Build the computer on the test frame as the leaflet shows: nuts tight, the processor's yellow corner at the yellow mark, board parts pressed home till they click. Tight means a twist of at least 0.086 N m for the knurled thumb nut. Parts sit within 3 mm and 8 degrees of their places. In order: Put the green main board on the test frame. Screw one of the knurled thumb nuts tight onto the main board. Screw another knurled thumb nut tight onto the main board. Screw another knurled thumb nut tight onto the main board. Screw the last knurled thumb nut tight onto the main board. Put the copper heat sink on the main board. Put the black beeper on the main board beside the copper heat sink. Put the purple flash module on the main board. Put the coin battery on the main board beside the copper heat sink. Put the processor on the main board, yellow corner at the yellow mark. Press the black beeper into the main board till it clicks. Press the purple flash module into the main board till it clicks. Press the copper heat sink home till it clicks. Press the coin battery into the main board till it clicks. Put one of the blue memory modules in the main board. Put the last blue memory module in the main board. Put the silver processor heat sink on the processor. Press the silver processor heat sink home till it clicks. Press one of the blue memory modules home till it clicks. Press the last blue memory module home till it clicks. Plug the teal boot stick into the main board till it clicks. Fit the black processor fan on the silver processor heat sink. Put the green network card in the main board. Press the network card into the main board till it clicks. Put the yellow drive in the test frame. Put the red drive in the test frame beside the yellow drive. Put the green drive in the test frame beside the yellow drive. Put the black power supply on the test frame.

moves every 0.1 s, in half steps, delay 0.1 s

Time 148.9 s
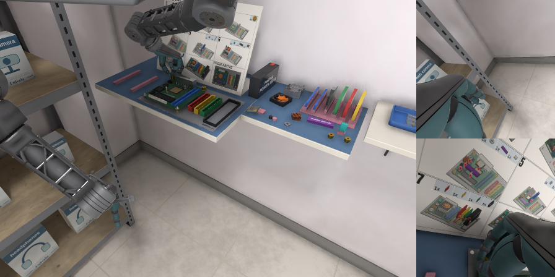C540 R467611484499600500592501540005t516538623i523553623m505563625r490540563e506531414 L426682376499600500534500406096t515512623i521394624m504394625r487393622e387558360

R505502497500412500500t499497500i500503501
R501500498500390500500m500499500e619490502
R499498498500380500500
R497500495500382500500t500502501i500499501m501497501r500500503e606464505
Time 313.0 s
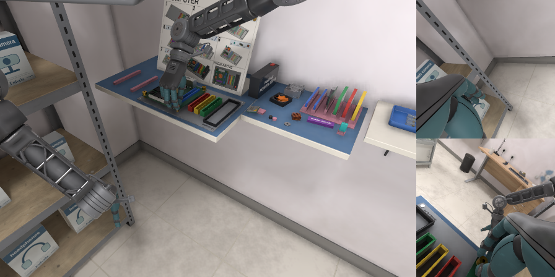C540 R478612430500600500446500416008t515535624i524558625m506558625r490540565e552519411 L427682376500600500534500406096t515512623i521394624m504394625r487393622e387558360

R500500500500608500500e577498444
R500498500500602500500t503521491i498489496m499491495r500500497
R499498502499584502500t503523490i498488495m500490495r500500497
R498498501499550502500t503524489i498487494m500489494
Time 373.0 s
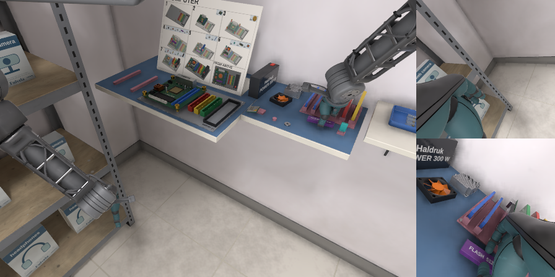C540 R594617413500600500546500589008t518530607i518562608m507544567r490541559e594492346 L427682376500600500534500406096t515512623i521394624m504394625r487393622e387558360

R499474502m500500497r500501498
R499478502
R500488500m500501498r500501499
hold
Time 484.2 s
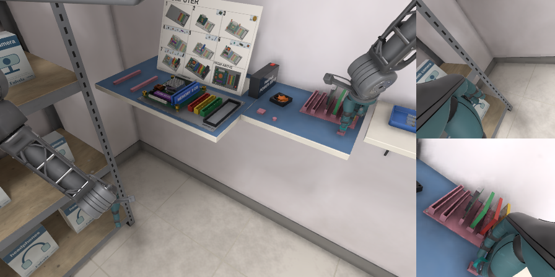C540 R604607401500600500560500580004t515537624i523556626m506555625r490541559e595475346 L427682376500600500534500406096t515512623i521394624m504394625r487393622e387558360

R502478501r500501498
hold
hold
Rt501518493r500501498
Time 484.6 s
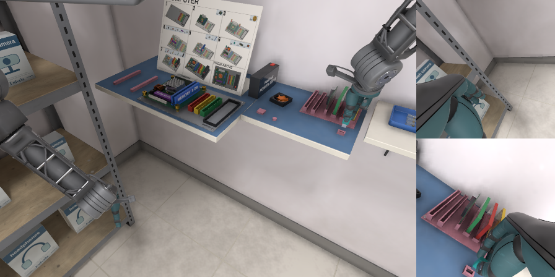C540 R604604401500600499560501580004t515537624i523556626m506555625r490542557e595472347 L427682376500600500534500406096t515512623i521394624m504394625r487393622e387558360

R498500499
R490492506
R476484512
R454468525502500499500
R433454536
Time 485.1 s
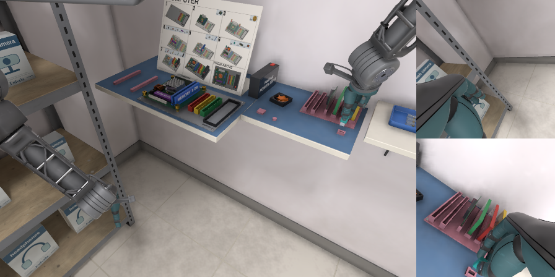C540 R601601402500600500560500580004t515537624i523556626m506555625r490543555e595470348 L427682376500600500534500406096t515512623i521394624m504394625r487393622e387558360

R413448547
R403450553500498500500
R397462554
R397476554502498501500
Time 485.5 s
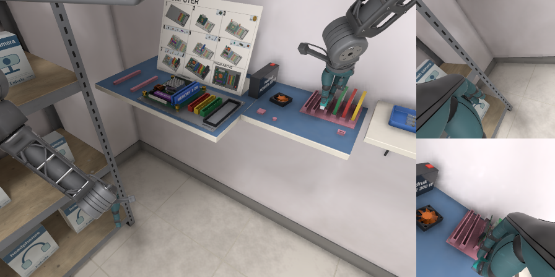C540 R583591412501600501560499580004t515537624i523556626m506555625r490543555e595469349 L427682376500600500534500406096t515512623i521394624m504394625r487393622e387558360

R397490554
R397496554
R396500555
R399502554
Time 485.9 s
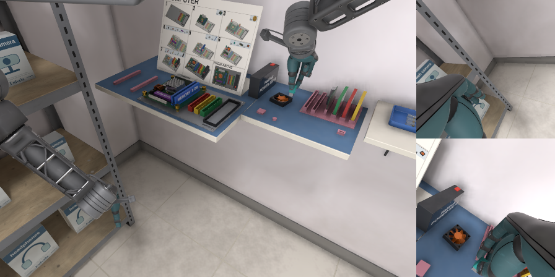C540 R561589423501600501559499581003t515537624i523556626m506555625r490543555e593494343 L427682376500600500534500406096t515512623i521394624m504394625r487393622e387558360

R398502556502498499500t499512496i499493497m500493497
R398502556
R396500555
R397500554502498501500
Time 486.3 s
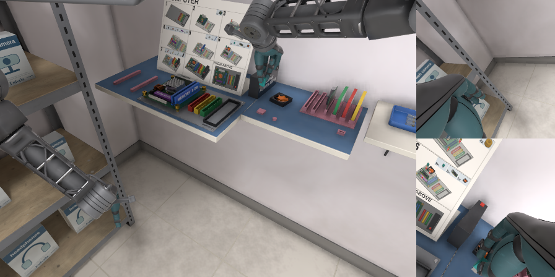C540 R540589435501600502559498581004t514537624i524556625m506555626r490543555e580525346 L427682376500600500534500406096t515512623i521394624m504394625r487393622e387558360

R397500554
R397502554
R395500555502500501500
R396500555
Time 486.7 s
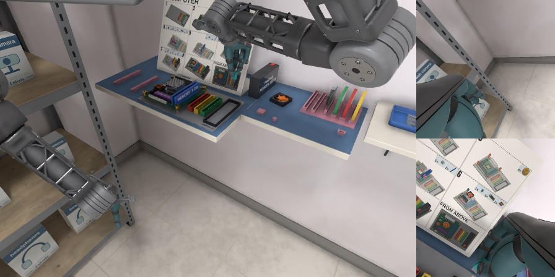C540 R519589447501600503558497582004t514537624i524556625m506555626r490543555e563543358 L427682376500600500534500406096t515512623i521394624m504394625r487393622e387558360

R399500554502498501500e417544571
R399500554e417532571
R399500554502498499500e414524568
R397500554e410516565
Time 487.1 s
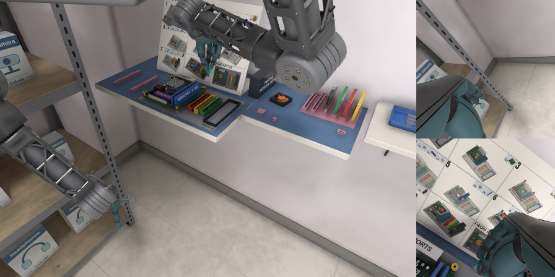C540 R497589458501600504557496582004t514537624i524556625m506555626r490543555e545550373 L427682376500600500534500406096t515512623i521394624m504394625r487393622e387558360

R397502554e410510565
R399502554e411502561
R409510548502498501500t501515495i498492497m500492496e418498551
R421522541t501517494m500491495e430494539
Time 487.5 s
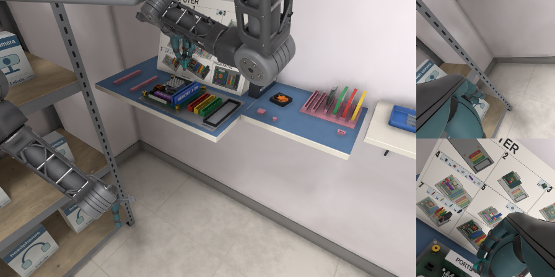C540 R476589470502600504557495582004t514537624i524556625m506555626r490543555e527551386 L427682376500600500534500406096t515512623i521394624m504394625r487393622e387558360

R445544529t501518493i498490496m499490495e448496524
R466556518e464498509
R486550507e482500499
R496534501
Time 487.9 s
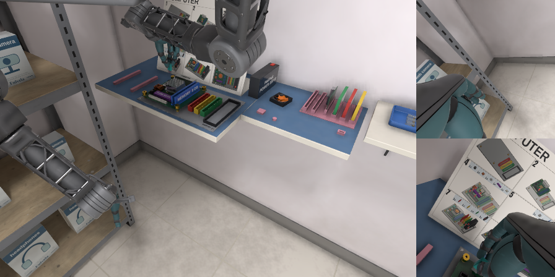C540 R466598475502600505556495583003t514537624i523556625m506555625r490543555e518550389 L427682376500600500534500406096t515512623i521394624m504394625r487393622e387558360

R500516500t501515495i498492497m500492496
Rt500512496i499493497m500493496
hold
hold
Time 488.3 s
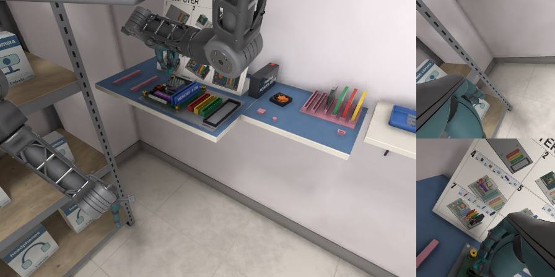C540 R466601475502600505556495583004t514537624i524556625m506555625r490543555e518551389 L427682376500600500534500406096t515512623i521394624m504394625r487393622e387558360

R501506498502500501500i498494498m500493497
R501510498502498501500
R501512498
R500510500
